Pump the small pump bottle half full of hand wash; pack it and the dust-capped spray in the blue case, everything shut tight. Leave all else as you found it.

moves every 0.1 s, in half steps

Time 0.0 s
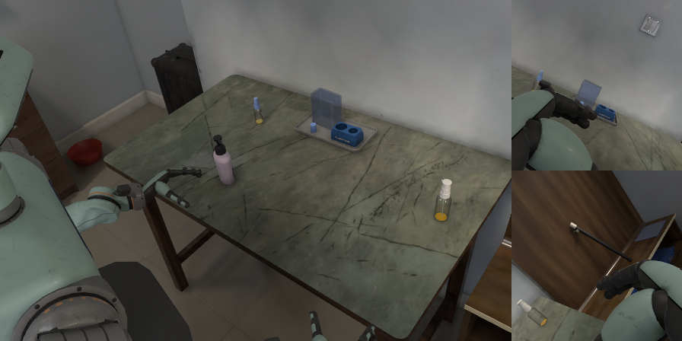C540 R517680356524516596595514473081t513490603i518589604m503590605e433677268 L440676448594530485481510402081t513510603i518411604m503411605e328671402

R500498500 L500498500
R500492500e483500517 L500492500e505500489
R500478500e460496543 L500478500e514496473
R500468500e454486556 L500468500e518486466
R500470500e459482552 L498470499e517484468
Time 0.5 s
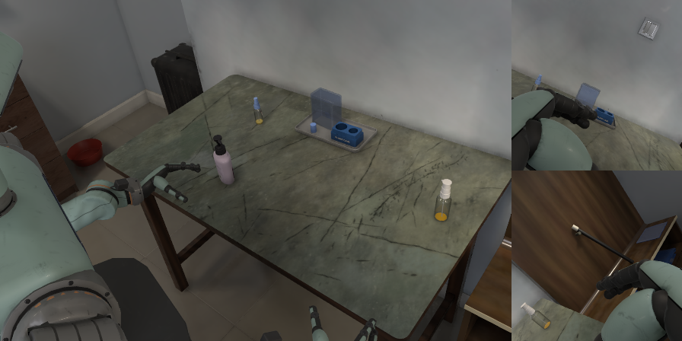C540 R517675356524516596595514473081t513490603i518589604m503590605e427676275 L440671448594530484481511402081t513510603i518411604m503411605e330670397

R500484500e468490543 L500484500e515492474
Re481498528 Le511502484
hold
hold
R500498500
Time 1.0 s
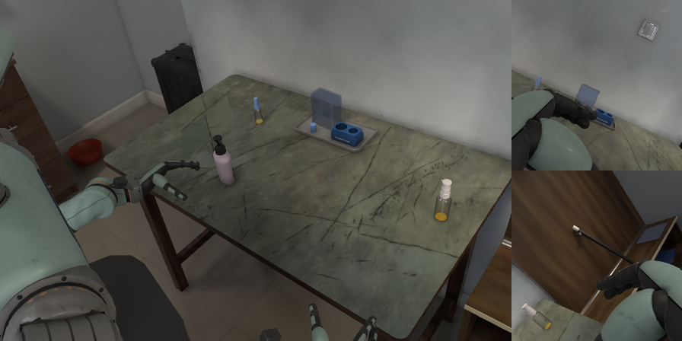C540 R517675356524516596595514473081t513490603i518589604m503590605e422674282 L440671448594530484481510402081t513510603i518411604m503411605e333669393

hold
B504498499
B513493497
B525488494
B537483491
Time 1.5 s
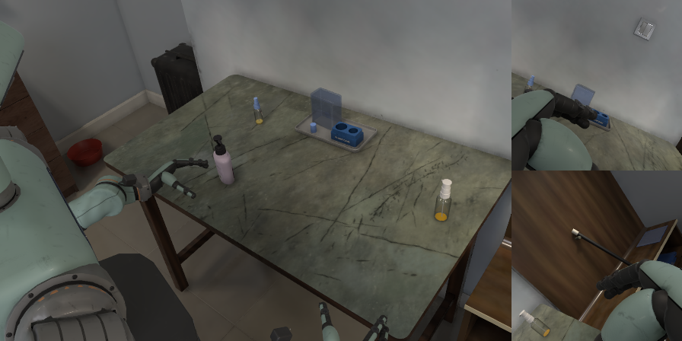C540 R521674356525516595595513472081t513490603i518589604m503590605e428674283 L446670448594529484480511403081t513510603i518411604m503411605e340669395

B545478489
B551474488
L502498497 B554473487
B554473486
R497496498 B552475487
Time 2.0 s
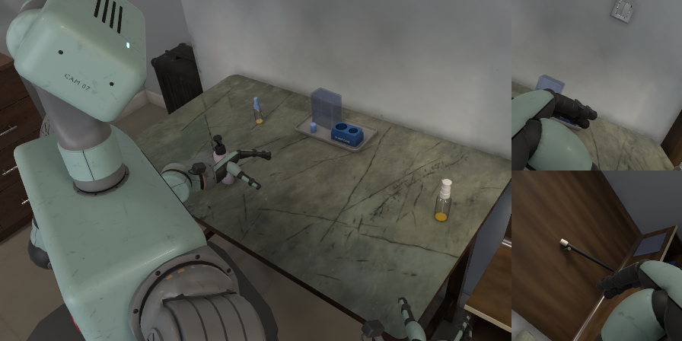C540 R558675355530516594593514467081t513490603i518589604m503590605e455674286 L487671452593530479475510404081t513510603i518411604m503411605e372669403

B547477489
B539481491
B528486493
B517492495
hold
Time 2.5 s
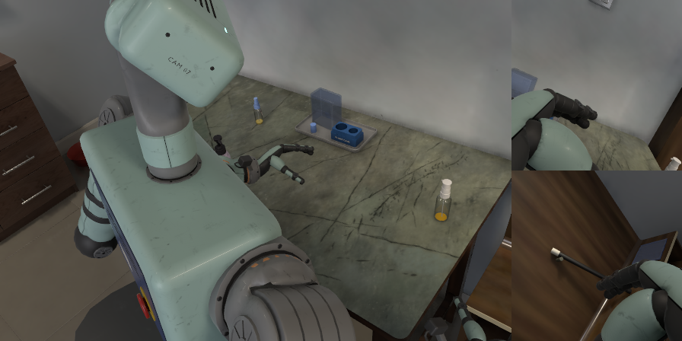C540 R576675354533516593593515465081t513490603i518589604m503590605e474674288 L508671452592530476472510405081t513510603i518411604m503411605e395669408

hold
hold
hold
hold
hold
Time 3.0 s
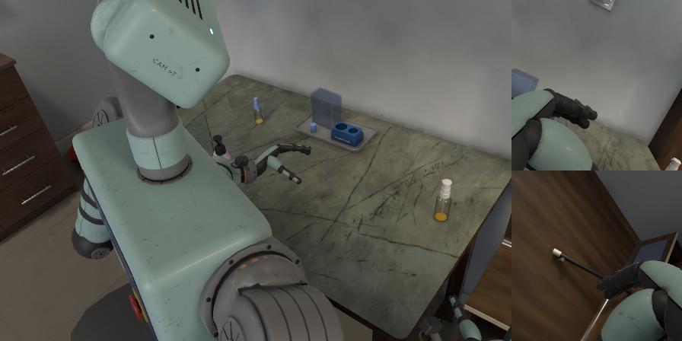C540 R575675354533516593593514465081t513490603i518589604m503590605e474674289 L507671453592530476472510405081t513510603i518411604m503411605e395669408

hold
hold
hold
hold
L519500501507506505500t500497501i500503501m500504500
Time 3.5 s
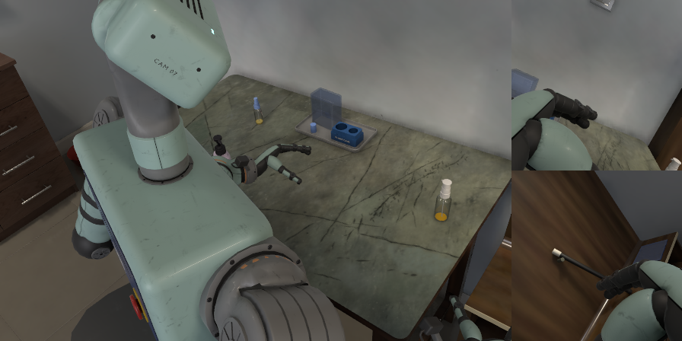C540 R575675354533516593593514465081t513490603i518589604m503590605e474674289 L507671452592530476471511405081t513510603i518411604m503411605e395669408

L539502500515514510500t500491501i500509501m500509500
L556504500520522516500t500488501i500511501m500512500
L568508501525526520500t500494500i500507500m500510500
L576508499527530521500t500496500i500503500m500505500
L579506499528530522500t500496500i500502500
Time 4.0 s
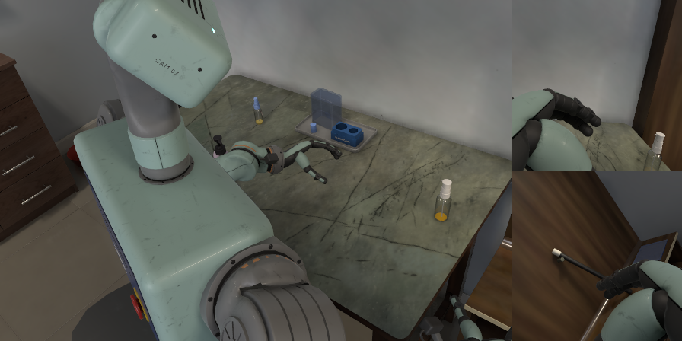C540 R575675354533516593593514465081t513490603i518589604m503590605e474674289 L525674452578551464447524418064t513500605i518422606m503423605e406672429

L579506499530530523500t500482500i500511500m500505500
L580506497528530522500t500498500i500501500m500501500
L578506496528530522500t500487499i500509500m500506499
L578506496530530523500t500507500i500496500m500498500
L578506496530532523500m500498500
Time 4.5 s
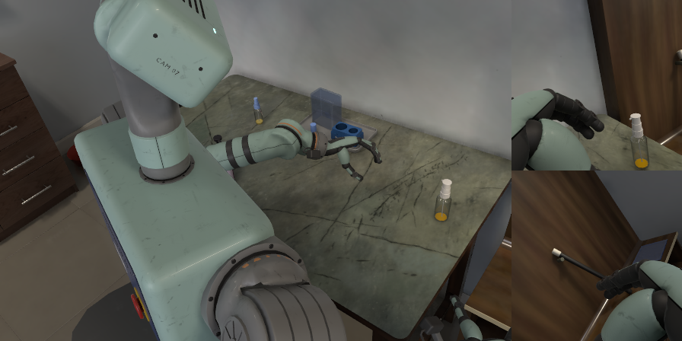C540 R575675354533516593593514465081t513490603i518589604m503590605e474674289 L544677451557574463424529442047t513489605i518430606m504427605e429666456

L578508496528532522500
L578508496528530522500
L579506494528530522500
L579506491528530522500
L579506491528530522500
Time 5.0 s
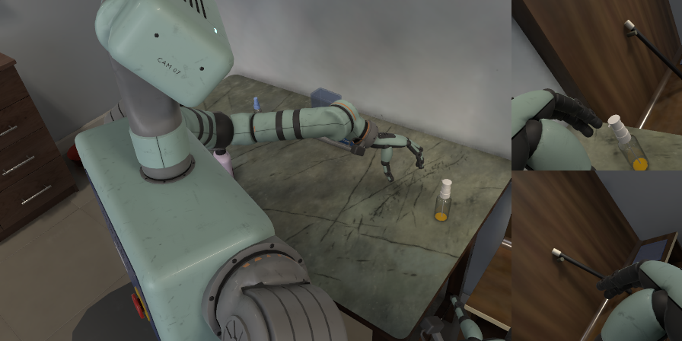C540 R575675354533516593593514465081t513490603i518589604m503590605e474674289 L567681451526593475405521478060t513497605i518425606m503424605e458651468

L578506493528530522500
L578508493528530522500
L573506492528528519500
L565506491526526518500
L549504493520520514500
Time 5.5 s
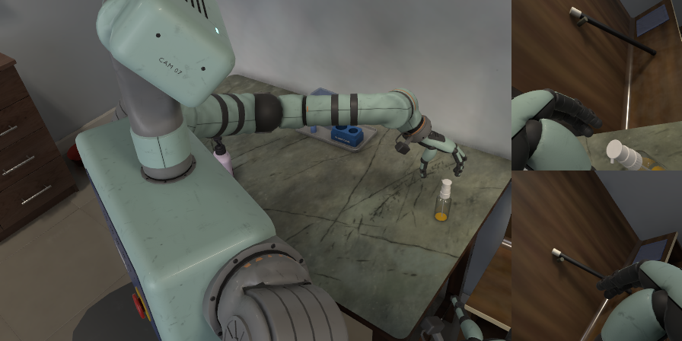C540 R575675354533516593593514465081t513490603i518589604m503590605e474674289 L587685450503600495400503508060t513497605i518424606m503424605e487638461

L531500494513512509500
L514498497508506503500
L503498499503502499500
hold
hold
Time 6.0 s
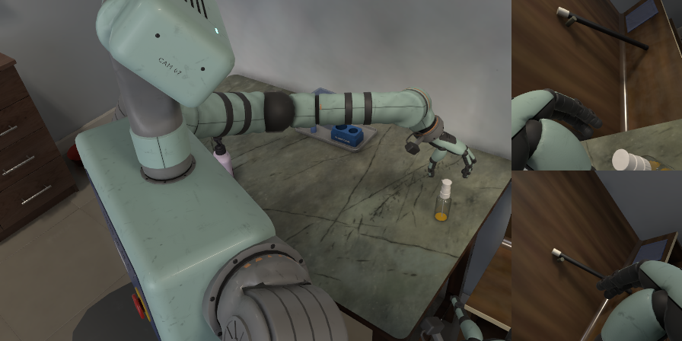C540 R575675354533516593593514465081t513490603i518589604m503590605e474674288 L590685450500600500401500512060t513497605i518424606m503424605e494634456

hold
hold
L497494498
hold
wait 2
L500516500t500497499i500503499m500505500
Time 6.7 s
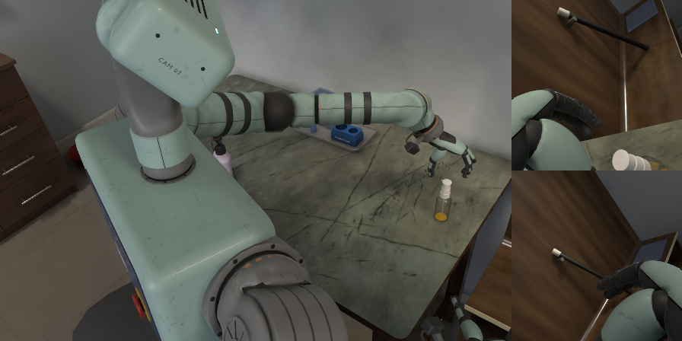C540 R575675354533516593593514465081t513490603i518589604m503590605e474674288 L589685450500600500401500512060t513497605i518424606m503424605e494634456

L500532500
L498536499t500497500i500504500m500505500
L498532499t500495500i500506500m500505500
L498528499t500494500m500505500
L498528499t500495500i500505500m500505500
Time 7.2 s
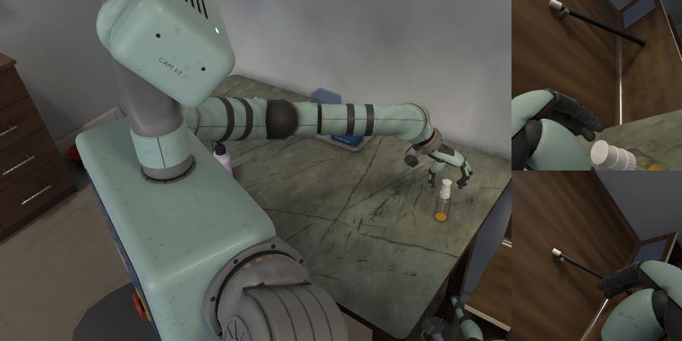C540 R575675354533516593593514465081t513490603i518589604m503590605e474674289 L590694450500600500401500512047t513491604i518432605m504432605e495638452

L497528501t500495500i500505500m500505500
L497524501t500496500i500505500m500505500
L498514499t500496500i500505500m500505500
Lt500496500i500505500m500505500
Lt500496500i500504500m500505500
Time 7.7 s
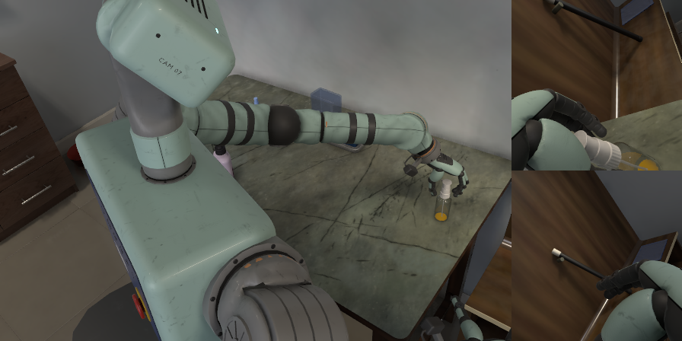C540 R575675354533516593593514465081t513490603i518589604m503590605e474674289 L590700450500600500401500512034t513485604i518439605m504439605e496639449

Lt500496500i500504500m500505500
Lt500496500i500504500m500505500
Lt500496500i500504500m500505500
Lt499496500i500504500m500505500
Lt499496500i500504500m500505500
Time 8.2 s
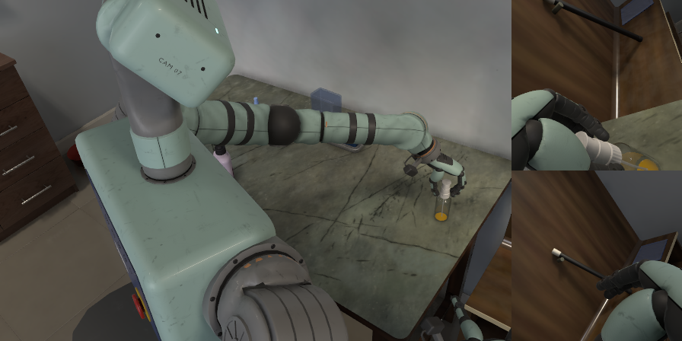C540 R575675354533516593593514465081t513490603i518589604m503590605e474674288 L590700450500600500401500512021t513480605i518445605m504446605e496639449

Lt500495500i500504500m500505500
Lt500500499i500504500m500501500
Lt500501500i500505500
Lt500498500i500501500m500502499
Lt501489498i500503499m500504499
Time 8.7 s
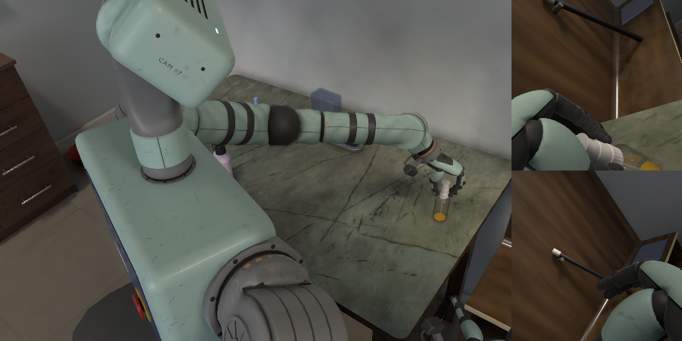C540 R575675354533516593593514465081t513490603i518589604m503590605e474674288 L590700450500600500401500512018t513480605i518449606m504449606e496639449

L497492501t501485497i500504498m500505498
L497468501t501485496i500506497m500505498
L498440499i499508497m500506497
L497418501
L497410501
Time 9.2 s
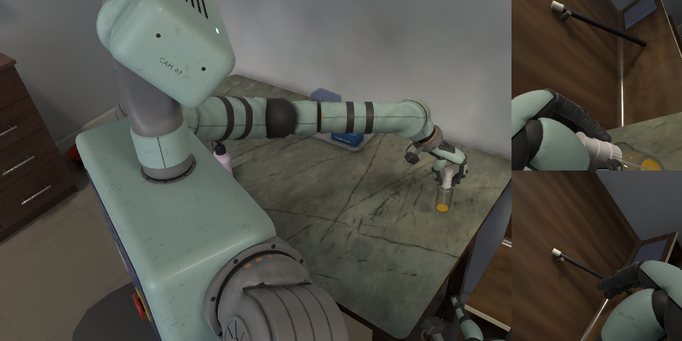C540 R575675354533516593593514465081t513490603i518589604m503590605e474674288 L590689450501600500401501512015t513476604i517449605m503449605e494636454

L497424498t501485495i500509497m501506497
L497446498t501483495i500510497m501507498
L498470499t500487496i500508498m501506498
hold
hold
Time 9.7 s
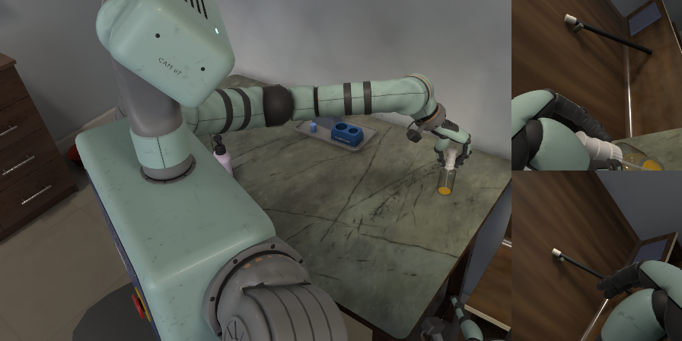C540 R575675354533516593593514465081t513490603i518589604m503590605e474674288 L590677450500600500401500512015t513476604i518449605m504449606e494632458

hold
hold
B497506502
B492516504
L492494504500500500500 B486527507
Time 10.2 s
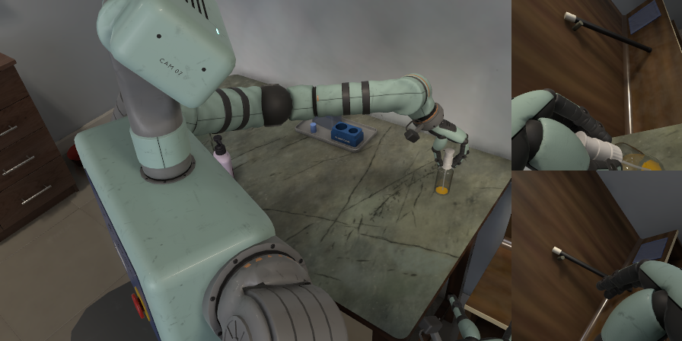C540 R574675356532516593593515466081t513490603i518589604m503590605e471674290 L588677451500600500401500512015t513476604i518449605m504449606e490632460

B481536510
L487494505 B477545512
B474551514
B471554515
B470555515
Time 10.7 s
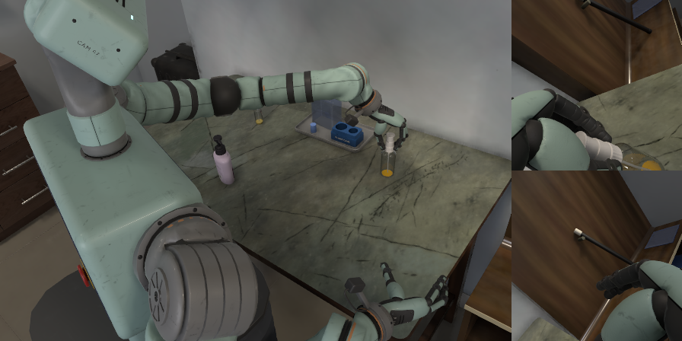C540 R547675377528516595594514470081t513490603i518589604m503590605e450674305 L557677473500600500400500507015t513476604i518449605m504449606e461632476

B471555515
B473552514
B476546513
B480539511
B485530508
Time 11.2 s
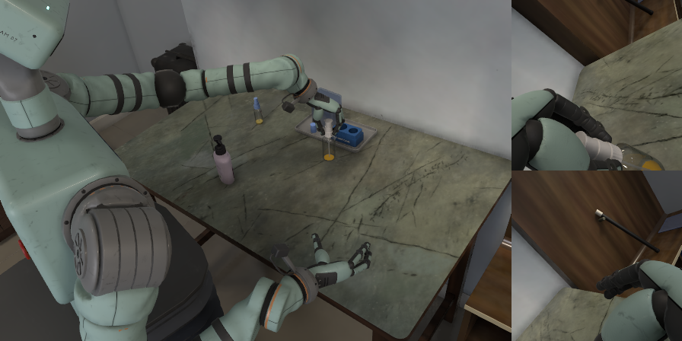C540 R519674397523517596596514475081t513490603i518589604m503590605e427674320 L524677493500600500400500502015t513476604i518449605m504449606e429632490

B490519505
B496508502
hold
hold
hold
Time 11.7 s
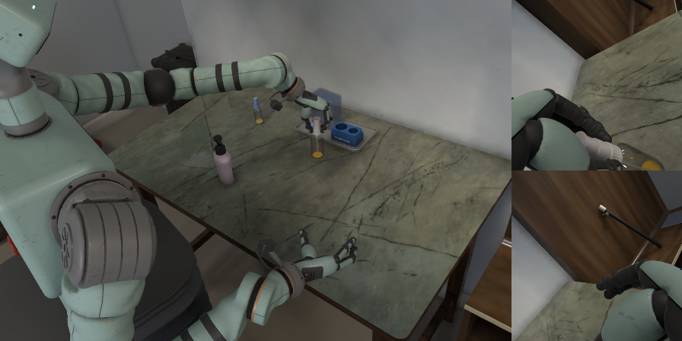C540 R515675399522516596596514476081t513490603i518589604m503590605e422674323 L519677496500600500400500501015t513476604i518449605m504449606e423632493

hold
hold
hold
hold
hold
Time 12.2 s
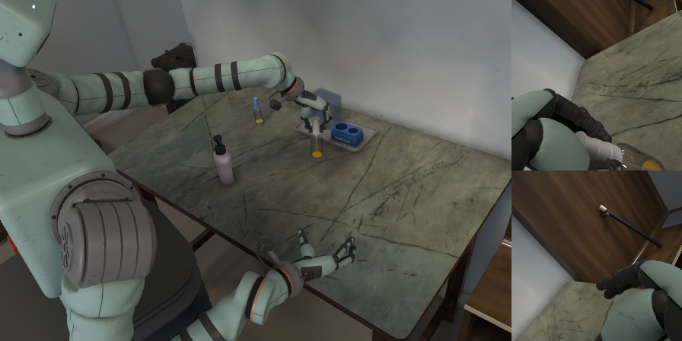C540 R515675399522516596596514476081t513490603i518589604m503590605e422674323 L518677496500600500400500501015t513476604i518449605m504449606e422632493

hold
R495494511503496499500
R482488544512486496500
R466478588523474494500
R445470625532462493500e560518515
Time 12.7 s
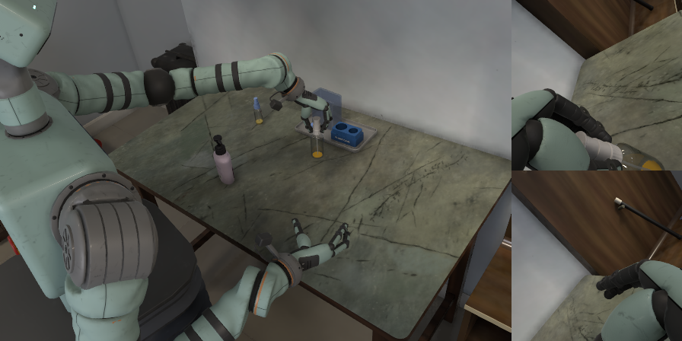C540 R511672410512507599598514487081t513490603i518589604m503590605e427676323 L519677496500600500400500501015t513476604i518449605m504449606e422632493

R419466646538452495500e581518517
R396470647541448497500e601516516
R381486634537448499500e616510519
R379514608528452502500e628500523
R393546577514460505500e634488525
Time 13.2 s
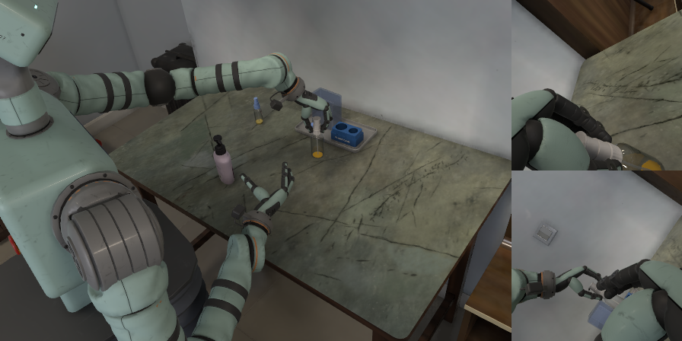C540 R485666444472475593595508531081t513490603i518589604m503590605e452679330 L519677496500600500400500501015t513476604i518449605m504449606e422632493

R423580544498474503500e630478527
R460604516487486498500e622468528
R500612493478496492500e608462526
R530606477473504486500e590462521
R548590470474510485500e571464517 Lt500488497m500507497
